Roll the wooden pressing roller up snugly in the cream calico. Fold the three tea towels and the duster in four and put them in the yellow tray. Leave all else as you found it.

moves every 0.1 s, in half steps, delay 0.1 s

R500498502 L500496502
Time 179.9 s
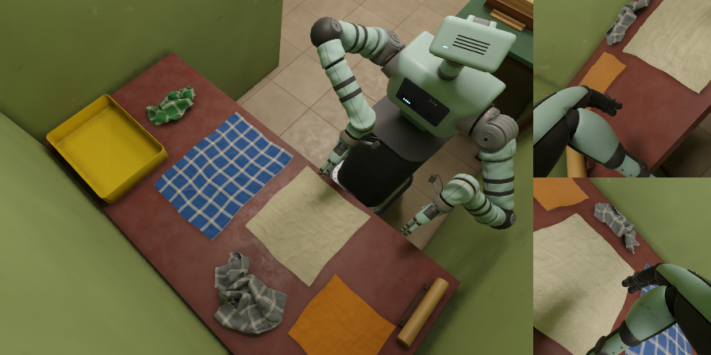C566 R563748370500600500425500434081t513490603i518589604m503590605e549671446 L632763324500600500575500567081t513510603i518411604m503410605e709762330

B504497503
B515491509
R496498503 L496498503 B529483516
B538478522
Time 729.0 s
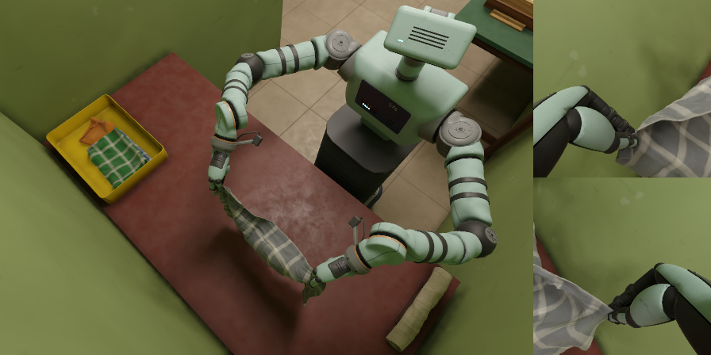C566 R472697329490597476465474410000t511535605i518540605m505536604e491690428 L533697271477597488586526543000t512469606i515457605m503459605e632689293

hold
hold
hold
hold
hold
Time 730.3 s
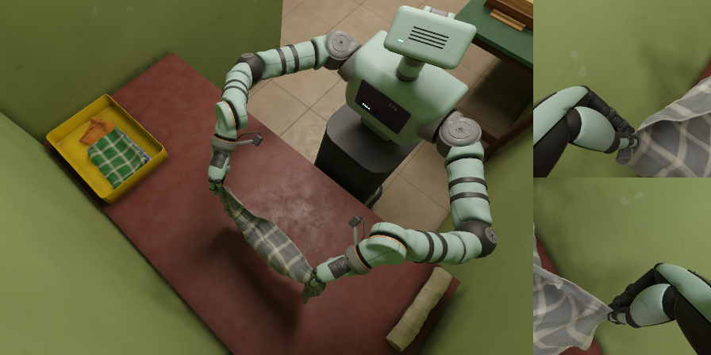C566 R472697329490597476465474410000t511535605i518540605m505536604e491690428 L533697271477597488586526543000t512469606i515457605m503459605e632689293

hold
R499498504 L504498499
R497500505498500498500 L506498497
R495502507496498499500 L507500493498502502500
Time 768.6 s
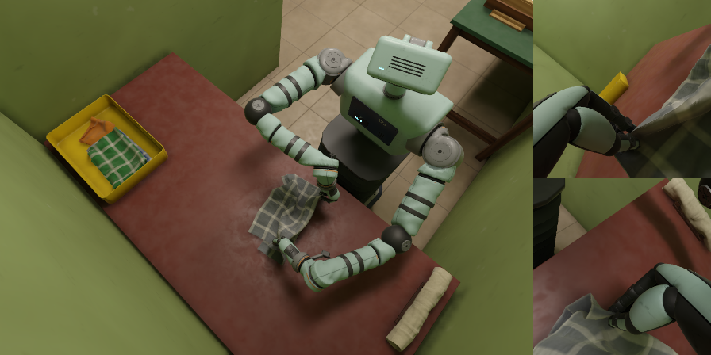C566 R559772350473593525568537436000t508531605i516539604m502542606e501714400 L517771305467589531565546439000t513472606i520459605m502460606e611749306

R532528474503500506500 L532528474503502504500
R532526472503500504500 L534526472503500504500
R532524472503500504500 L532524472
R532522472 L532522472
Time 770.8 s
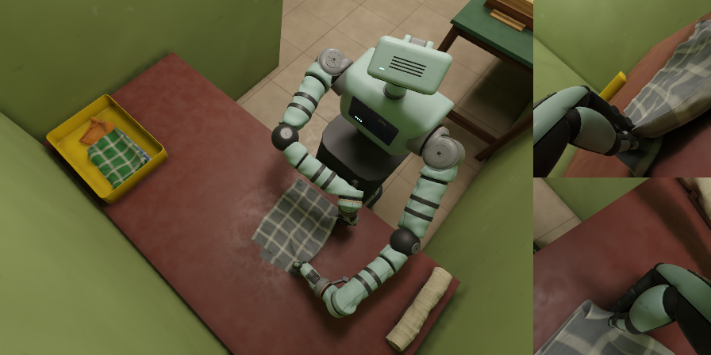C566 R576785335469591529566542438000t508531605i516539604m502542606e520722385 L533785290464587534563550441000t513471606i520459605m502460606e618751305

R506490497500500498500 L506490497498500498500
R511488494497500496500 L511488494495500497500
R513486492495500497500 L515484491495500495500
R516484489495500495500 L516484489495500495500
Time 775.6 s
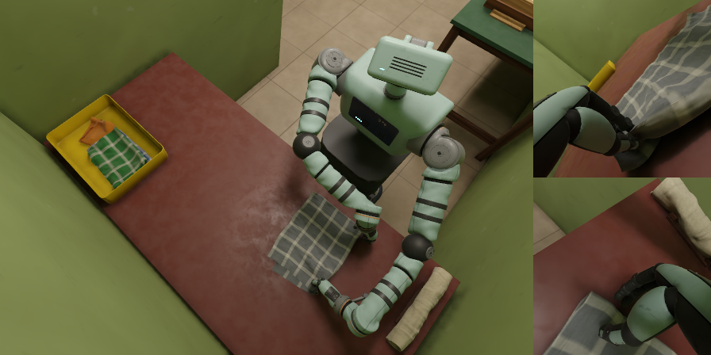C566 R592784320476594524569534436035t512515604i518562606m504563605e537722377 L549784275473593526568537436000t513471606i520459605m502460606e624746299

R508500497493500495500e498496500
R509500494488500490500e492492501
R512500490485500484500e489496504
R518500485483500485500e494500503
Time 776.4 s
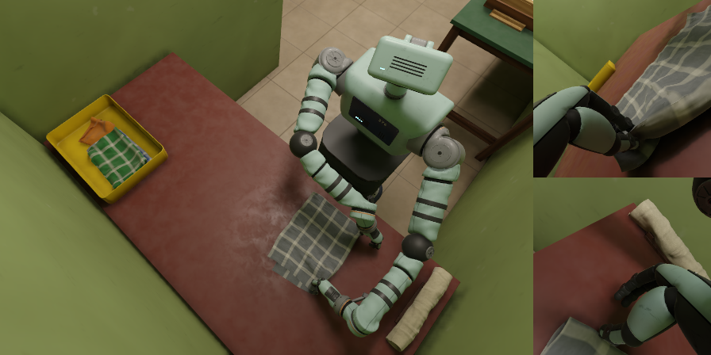C566 R598785314494600505572508431034t512516604i518562606m504563605e534721378 L549784275473593526568537436000t513471606i520459605m502460606e624746300

R502466502493504493500
R501466504
R501470504500502498500
R501476504500502498500
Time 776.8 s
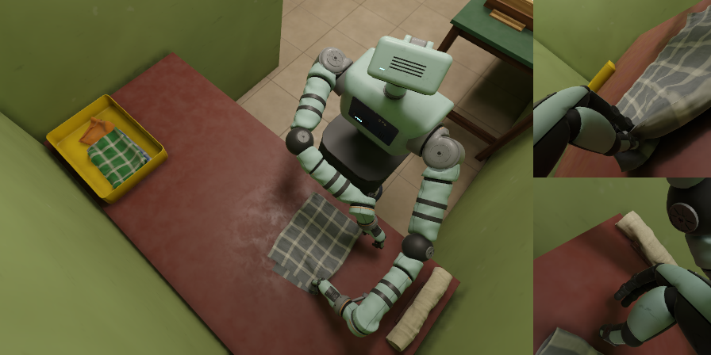C566 R599779314498600500571501430034t512515604i518562606m504563605e531717379 L549784275473593526568537436000t513471606i520459605m502460606e624746299

R501482504
hold
hold
hold
R487492508498504498500t500506500i500494500m500495500
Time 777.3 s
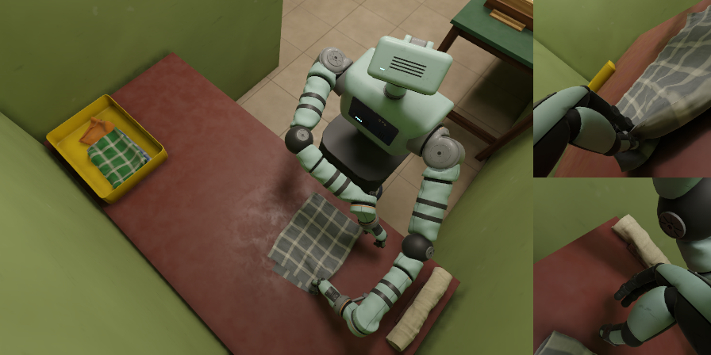C566 R599776314499600500571501429034t512515604i518562606m504563605e530715379 L549784275473593526568537436000t513471606i520459605m502460606e624746299

R474486517498510498500
R457478524497514496500t500506500i500494500m500495500
R442474528495518497500t500502500m500499500
R430472530493522497500t501507498i500495498m500497499
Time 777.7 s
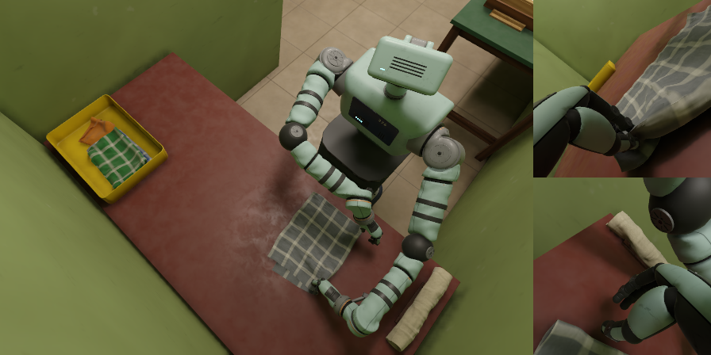C566 R593773316501600498566498425024t512521604i518557606m504558605e524713382 L549784275473593526568538437000t513471606i520459605m502460606e624746299

R422472530493524495500t500501500i500498500m500499500
R415474525493526495500t501506499i500496499m500497499
R412476519493528495500t501510497i500494498m500496499
R414484509491528493500t500498500i500502500m500500501
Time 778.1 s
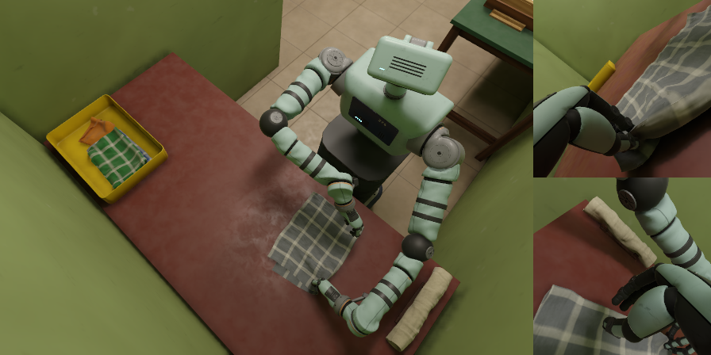C566 R576768321504600492550491414017t513525604i518553605m504556605e508709392 L549784275473593526568537437000t513471606i520459605m502460606e624746299

R415490501491528493500t499495501m500501501
R413496493489530496500
R412498487487530496500
R413500481487528496500
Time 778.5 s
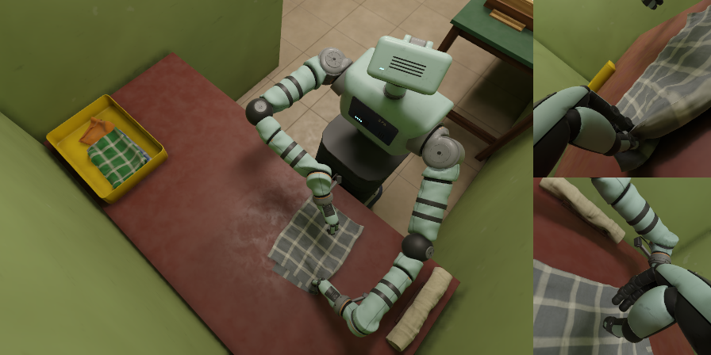C566 R557766321506598484530483406018t513524604i518554605m504555605e498712404 L549784275473593526568537437000t513471606i520459605m502460606e624746299

R416502474487526498500
R418506470486526500500
R421508465486526500500
R424510460486524500500e504530501
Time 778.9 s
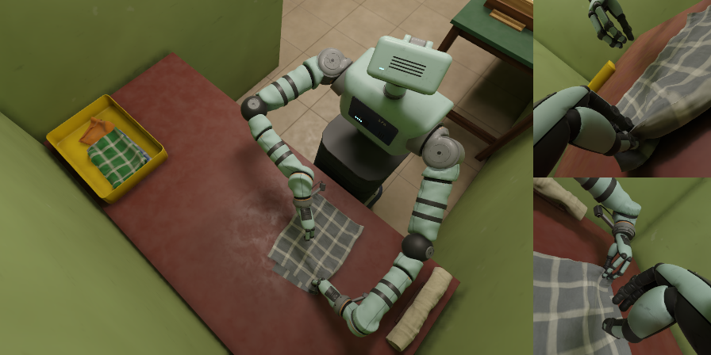C566 R537767314503596473509473404020t513523604i518555605m504555605e494719410 L549784275473593526568537436000t513471606i520459605m502460606e624746299

R428512458486524500500
R436512458486520502500
R446514461488518502500
R462510470490514502500
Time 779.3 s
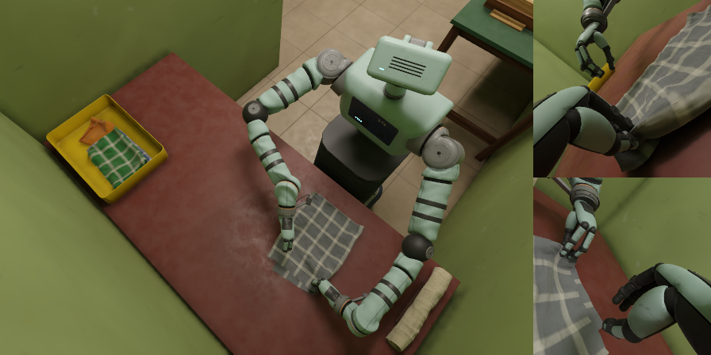C566 R519770303497593463491463408020t513523604i518555605m504555605e497727409 L549784275473593526568537436000t513471606i520459605m502460606e624746299

R476506480492508501500
R490500490496504501500
R500498498
hold
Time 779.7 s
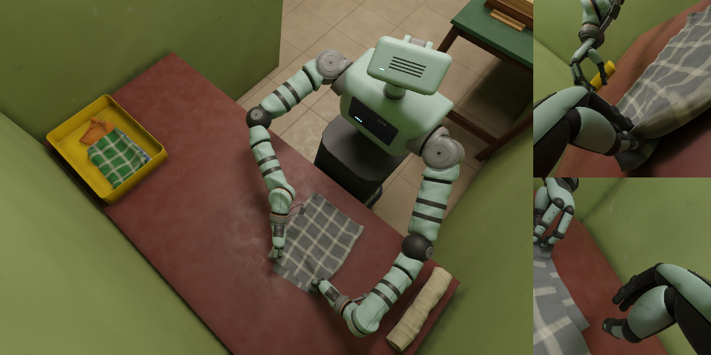C566 R515772299495591460486459410020t513523604i518555605m504555605e498730408 L549784275473593526568537436000t513471606i520459605m502460606e624746299

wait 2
Ri500501500
Rt512504500i501510501m500505501
Rt533520493i502530499m499524504
Rt542536481i504553486m499551497
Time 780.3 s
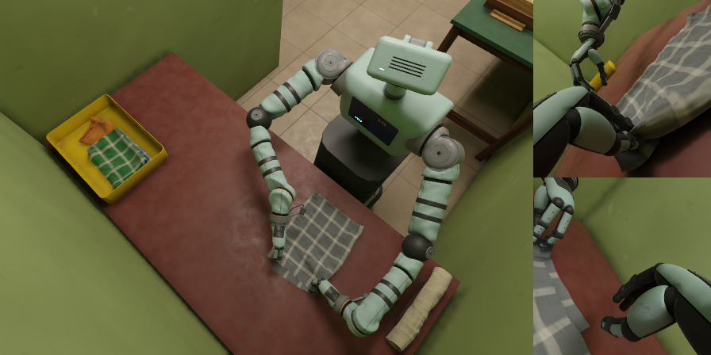C566 R515772299494591460486459410022t519525604i518561606m504558606e498730408 L549784275473593526568537436000t513471606i520459605m502460606e624746299

Rt531547468i504551478m500561483
Rt503549462
Rt493533473
Rt495514487i500506494m500509492
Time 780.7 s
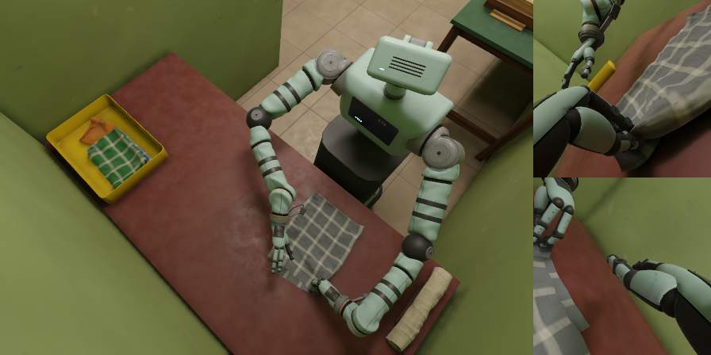C566 R515772299494591460486459410029t556577570i522615586m503621594e498730408 L549784275473593526568537436000t513471606i520459605m502460606e624746299

Rt498501500i497494506m500499501
Rt497488509i492469520m499469515
Rt489476512i492441523m500427505
Rt479466507i496435513m502421475
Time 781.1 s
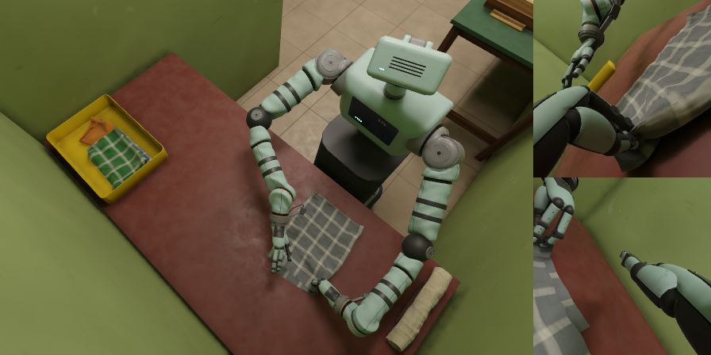C566 R515772299494591460486459410003t547575573i515590603m503590605e498730408 L549784275473593526568537436000t513471606i520459605m502460606e624746299

Rt472464496i500449501m503446460
Rt478474493i500475497
Rt488485495
Ri500496499m500499495
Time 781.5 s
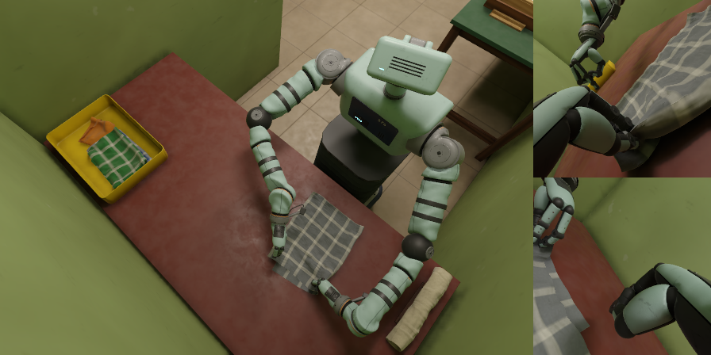C566 R515772299494591460486459410000t521539569i514543606m505537566e498730408 L549784275473593526568537436000t513471606i520459605m502460606e624746299

Rm500500496
R500500498t499499499
R499506492t499499499
R499512484t499499499
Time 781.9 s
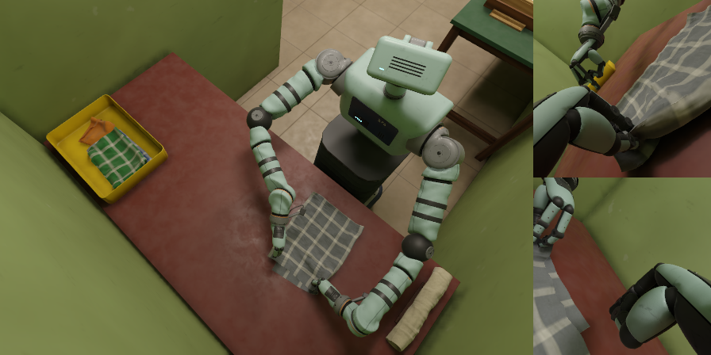C566 R514773298494591460486459410000t519537568i514540605m505537562e499730407 L549784275473593526568537436000t513471606i520459605m502460606e624746299

R500518478
R498524476500500502500t499500500
R498530476t499500500
R499536482
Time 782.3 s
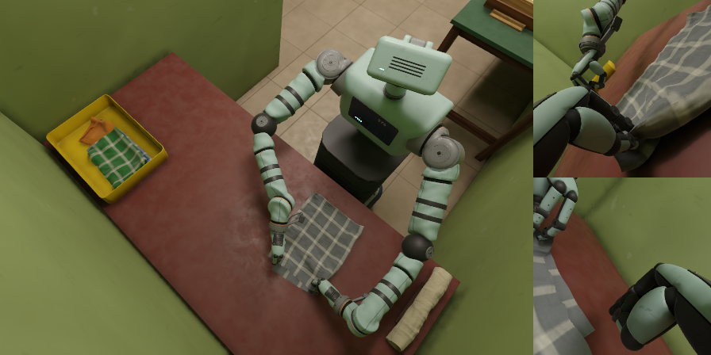C566 R514779292494591460487460410000t518537568i514540605m505537562e504733402 L549784275473593526568537436000t513471606i520459605m502460606e624746299

R500538488
R499536492
R498532498
R500524502
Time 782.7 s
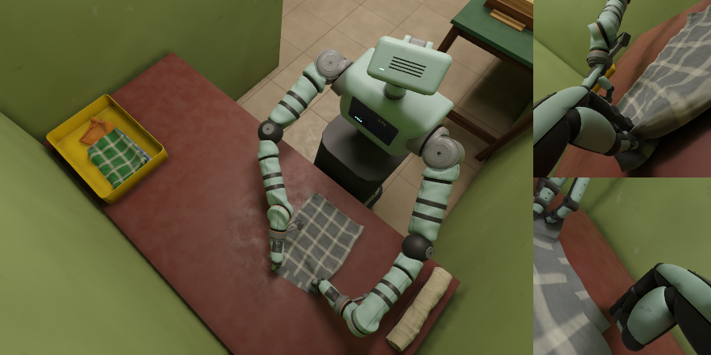C566 R514787289494591460487459410000t518537568i514540605m505537562e508736399 L549784275473593526568537436000t513471606i520459605m502460606e624746299

R502514502
hold
R501498504
hold
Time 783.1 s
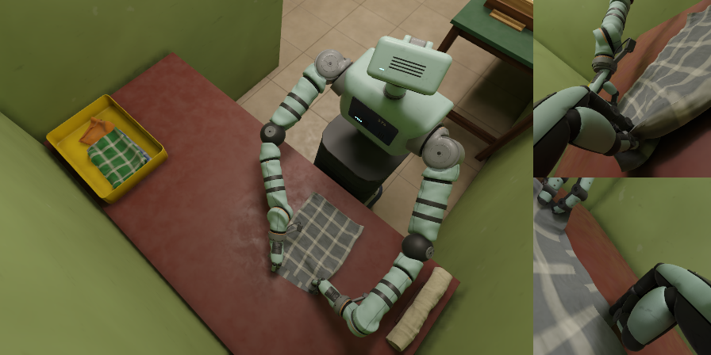C566 R514790289494591460487459410000t518537568i514540605m505537562e511739398 L549784275473593526568537436000t513471606i520459605m502460606e624746299

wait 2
R501498504
hold
R501498504
R501500504
R501500504
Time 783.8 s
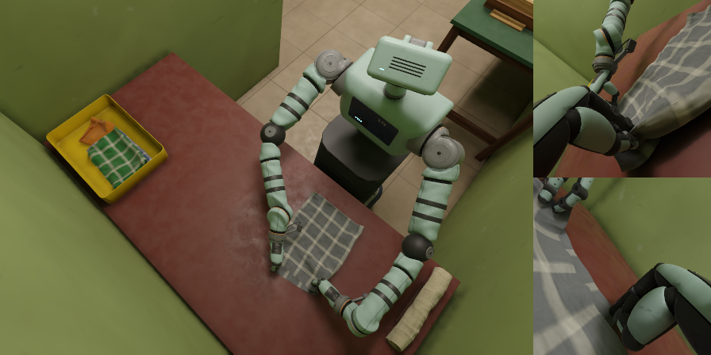C566 R513791289494591460487459410000t518537568i514540605m505537562e511739398 L549784275473593526568537436000t513471606i520459605m502460606e624746299

R501500504
R501500504
R500500502
hold
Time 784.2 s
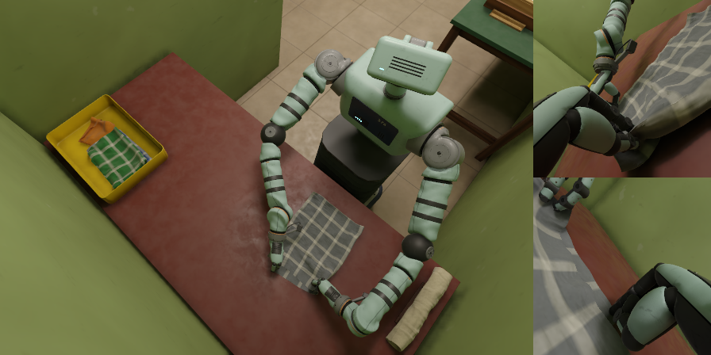C566 R513791289494591460487459410000t518537568i514540605m505537562e511740398 L549784275473593526568537436000t513471606i520459605m502460606e624746299

R501500504
R501500504500498500500
hold
hold
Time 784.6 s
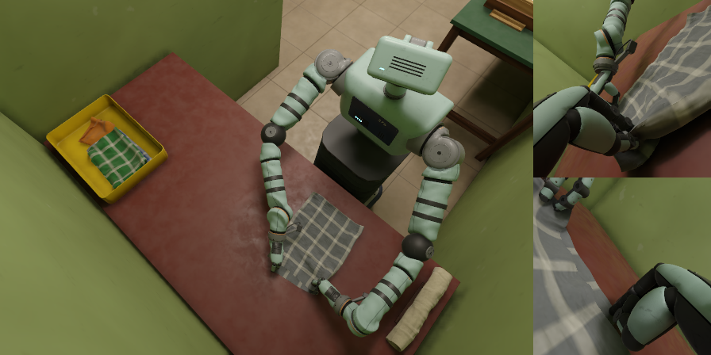C566 R513791289494591460487459410000t518537568i514540605m505537562e511739398 L549784275473593526568537436000t513471606i520459605m502460606e624746299

Ri500501500
R499500504
R497500507
R496500511i500499500
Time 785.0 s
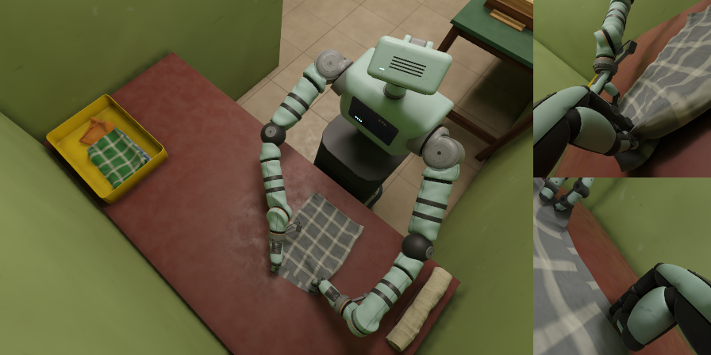C566 R513791289494591460487459410000t518537568i514541605m505537562e511739398 L549784275473593526568537436000t513471606i520459605m502460606e624746299

R492500514i500497499
R490500514i500498499
R491500516
R491500516i500499500
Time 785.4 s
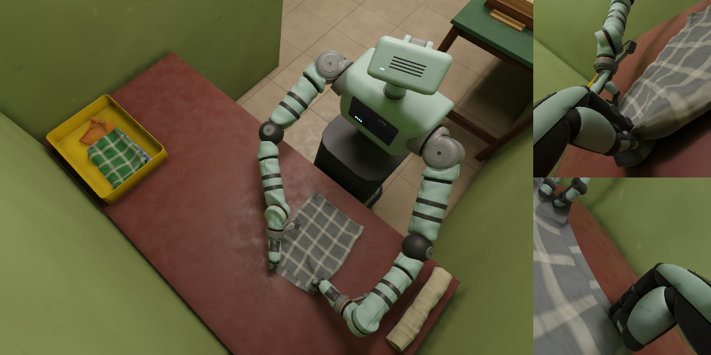C566 R511791291494591460487459410000t518537568i514541604m505537562e509740401 L549784275473593526568537436000t513471606i520459605m502460606e624746299

R489500516
R489502516i500498499
R489502516
R489500516i501497499
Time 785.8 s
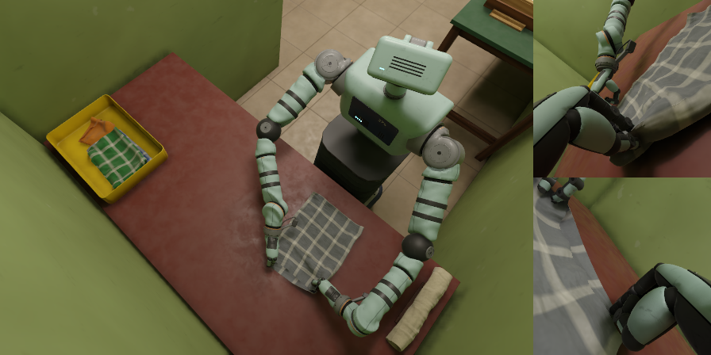C566 R509791294494591460487459410000t518537568i514541605m505537562e507740403 L549784275473593526568537436000t513471606i520459605m502460606e624746299

R491500516i501495499
R489502516i501495498
R489502516i500497499
R490500514
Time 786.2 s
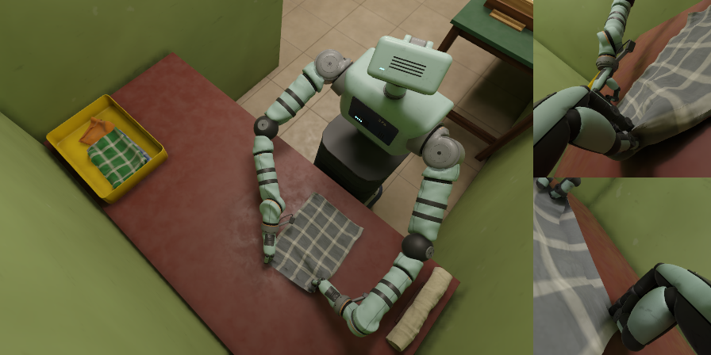C566 R507791297494591460487459410000t518537568i515538604m505537562e504740406 L549784275473593526568537436000t513471606i519459605m502460606e624746299

R490502512i500499499
R492502512500502500500i500499499
R495500509
hold
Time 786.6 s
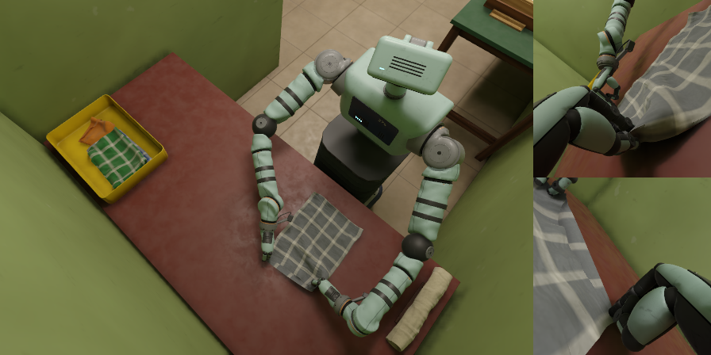C566 R506791298494591460487459410000t518537568i515538604m505537562e503740408 L549784275473593526568537436000t512472606i519460605m502460606e624746299

R499502504i499502501
hold
Ri500501500
Ri500501500
hold
Ri499500500
Ri499500500
Ri500502500
hold
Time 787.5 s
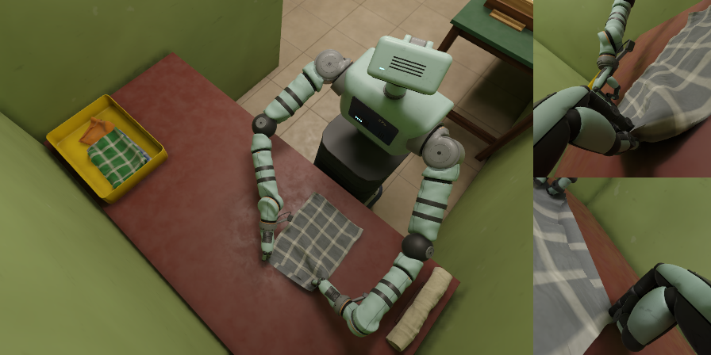C566 R505791298494591460486459410000t518537568i515538604m505537562e503740408 L549784275473593526568537436000t512472606i519460605m502460606e624746299

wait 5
Ri499502501
hold
Ri499503501
Ri499503501
Ri499503501 L500498502
L498500500
L495502497498500498500
L495502495497500496500
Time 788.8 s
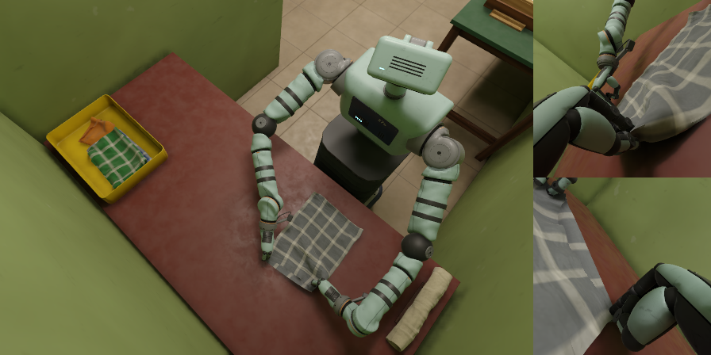C566 R505791298494591460486459410000t518537568i514542605m505537562e503740408 L549785274473593525568537436000t512472606i519460605m502460606e623745299

L495502495497500496500
L493502497
Ri500499500 L496502499498500498500
L498500498
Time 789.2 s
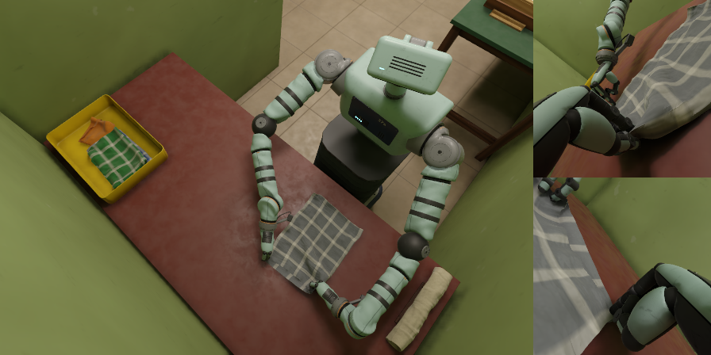C566 R505791298494591460486459410000t518537568i514542605m505537562e503740408 L548786273474594524568535436000t512472606i519460605m502460606e619744300

L498498500
hold
Ri500498499
hold
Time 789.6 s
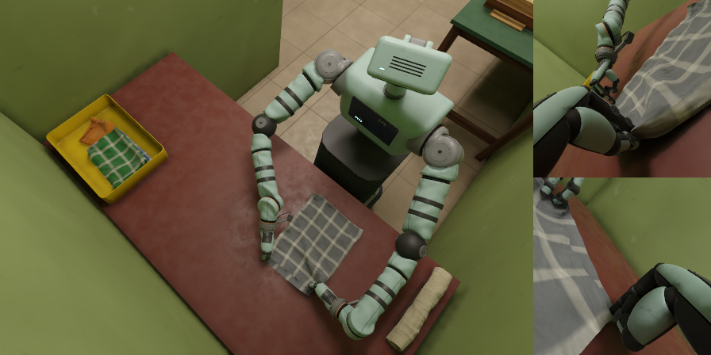C566 R505791298494591460486459410000t518537568i514542605m505537562e503740408 L547787272475594524568534436000t512472606i519460605m502460606e618743300

hold
Ri500497499 Lt501483494i498505497m501501498
Lt501499498i499492501m501489500
Lt500511499i500481501m500478501
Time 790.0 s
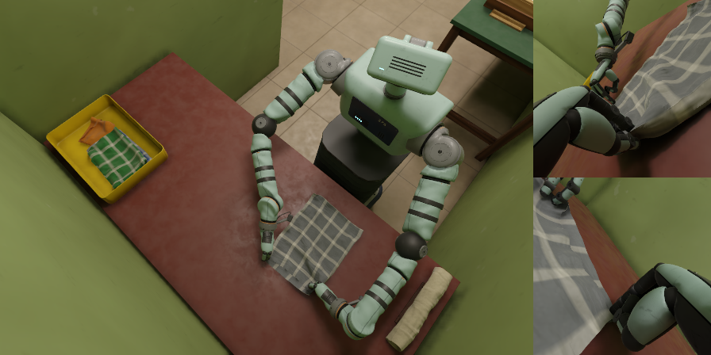C566 R505791298494591460486459410000t518537568i514542605m505537562e503740408 L547787272475594524568534436000t512471606i519459605m502458606e618743300

Ri500496499 Lt500514499i499478501m501482500
Lt500513500i499484499m501487499
Li499493499
Lt500502500m500498500
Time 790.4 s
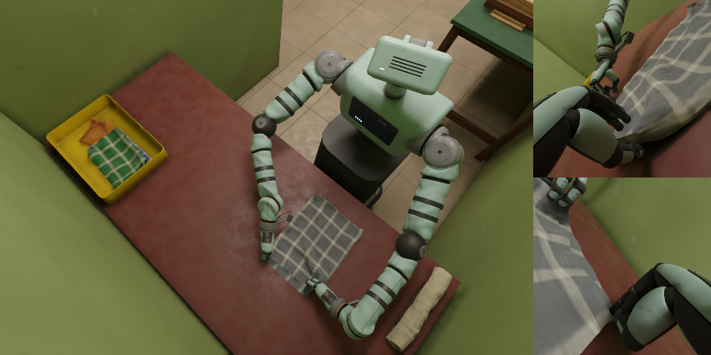C566 R505791298494591460486459410000t518537568i514541605m505537562e503740408 L547787272475594524568534436033t513483605i518437605m504438605e618743300

Ri500496499
hold
hold
Ri500498499
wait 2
Ri500498499
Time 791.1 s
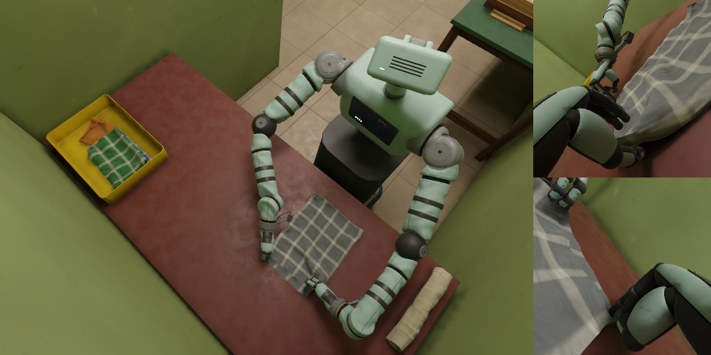C566 R505791298494591460486459410000t518537568i515538604m505537562e503740408 L547787272475594524568534436034t512484605i518437605m503437606e618743300

Ri499500500
hold
Ri499501500 L504496501497500496500
L508496497493500493500
L513496492488500490500
Ri500499500 L518496489487500484500
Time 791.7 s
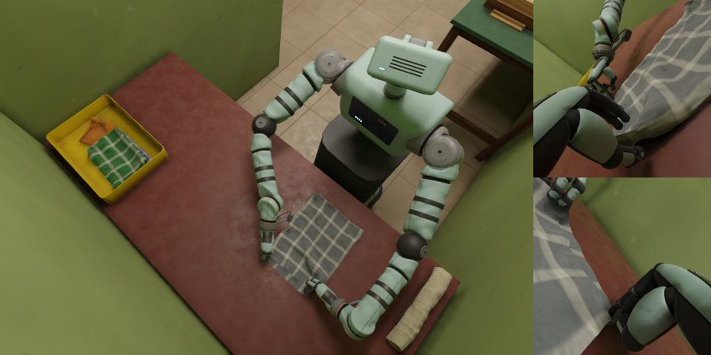C566 R505791298494591460486459410000t518537568i515538604m505537562e503740408 L548787271478596520569530434034t512484605i518437605m503437606e618742299

L522494484485500482500
Ri500501500 L523492482483500485500
Ri499502501 L520488486485500484500
L515480491487498486500
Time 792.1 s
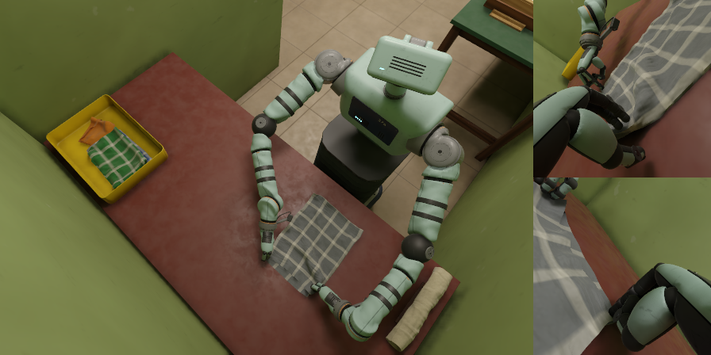C566 R505791298494591460486459410000t518537568i515539604m505537562e503740408 L553786266490599509572513432034t512484605i518437605m503437606e621740297

L510470496492498491500
L504464501497496496500
Ri499502501 L501464504498496498500e509482492
L503468504
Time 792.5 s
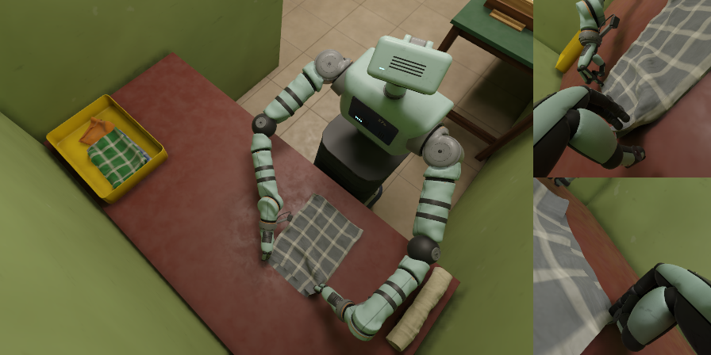C566 R505791299494591460486459410000t518537568i515540604m505537562e503740408 L555780265496600504574505433034t512484605i518437605m503437606e624738296

L503476504
L501484504500498500500
L499488504
hold
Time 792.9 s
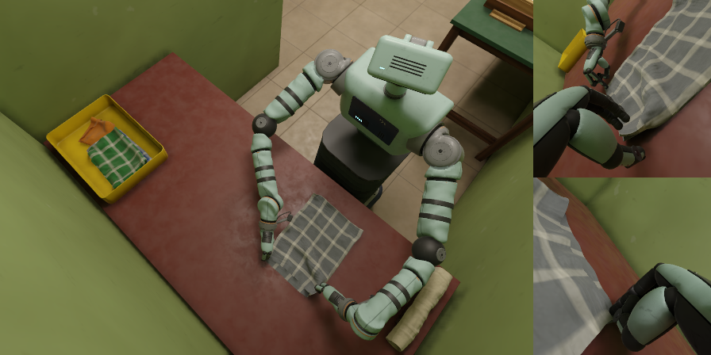C566 R505791298494591460486459410000t518537568i514540605m505537562e503740408 L555776265497600503575504434034t512484605i518437605m503437606e627736294

hold
Ri500501500
R500496502
R500490502
R501482504
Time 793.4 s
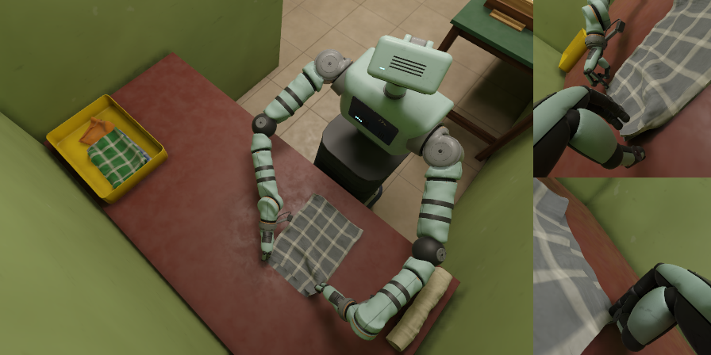C566 R505791298494591460486459410000t518537568i515539604m505537562e503740408 L555776265497600503575505434034t512484605i518437605m503437606e627735294

R501464504500498500500i500501500
R501450504
R499442508502500500500i500501500
R498436514504502499500i500501500
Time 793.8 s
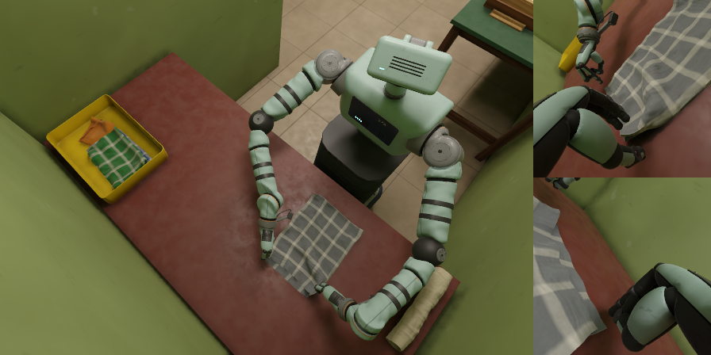C566 R505783299494591460487460409000t518537568i515538604m505537562e500736408 L555776265497600503575505434034t512484605i518437605m503437606e627735294

R494440525506506497500i500501500
R490446538508510497500i500501500
R486454549510512496500i500501500e474458527
R485464555511512496500i500501500
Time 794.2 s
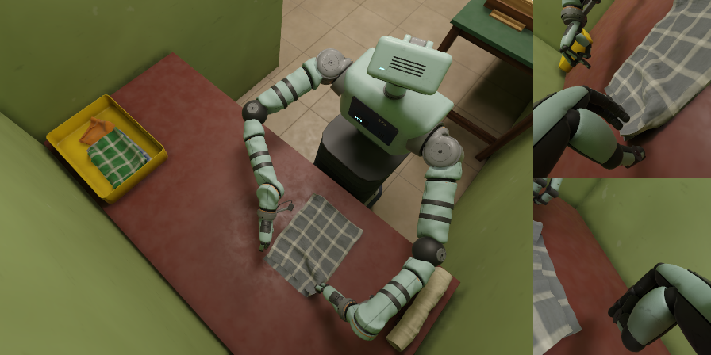C566 R503771305494593465481464409000t518537568i515537604m505537562e495727413 L555776265497600503575505434034t512484605i518437605m503437606e627735294

R486468557514512498500i500501500
R484474560514514498500
R484480558513514496500
R487486551511512496500
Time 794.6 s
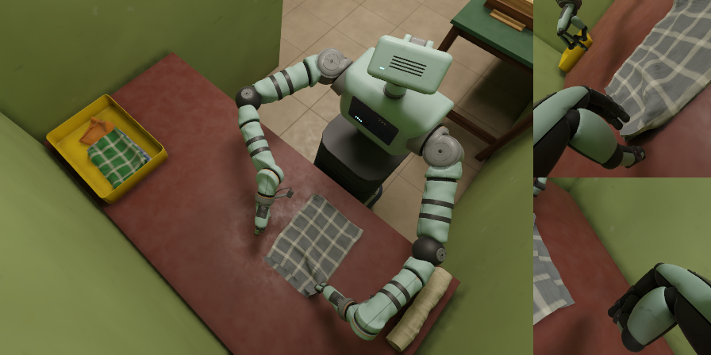C566 R499765318493596474471473408000t517537568i515537603m505537562e489719421 L555776265497600503575505434034t512484605i518437605m503437606e627735294

R490490538510510498500
R493494528506506499500i500501500
R497496515
R499496506502502500500
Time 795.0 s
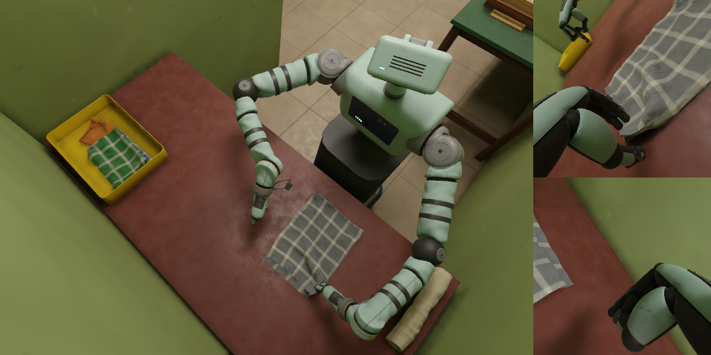C566 R497764325493598480465479409000t517536568i515537603m505537562e487715426 L555776265497600503575505434034t512484605i518437605m503437606e627735294

hold
R502498502
hold
Rt500501505i499507502m500500503
Rt499495522i499521505m499502516
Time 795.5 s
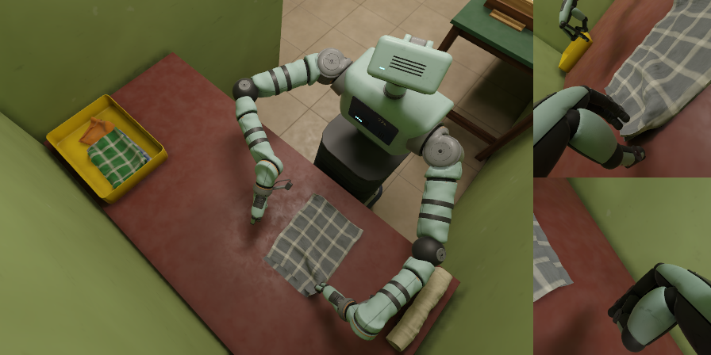C566 R497764325493598481464480409000t517536568i515537603m505537562e487715426 L555776265497600503575505434034t512484605i518437605m503437606e627735294

Rt496476535i499538503m498518534
Rt496456530i502544500m498540539
Ri503531497m499550526
Rt499474502
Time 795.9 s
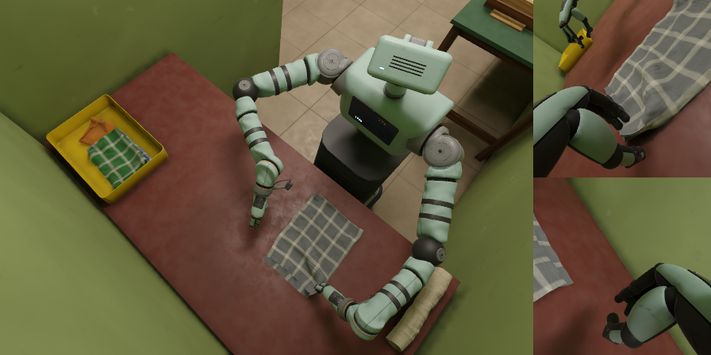C566 R497764325493598481464480409031t514517602i515569608m504551596e487715426 L555776265497600503575505434034t512484605i518437605m503437606e627735294

Rt500489498i502510497
Rm500507499
hold
Rt499505501i500501500m500499500 Lt500502500i500498500m500498500
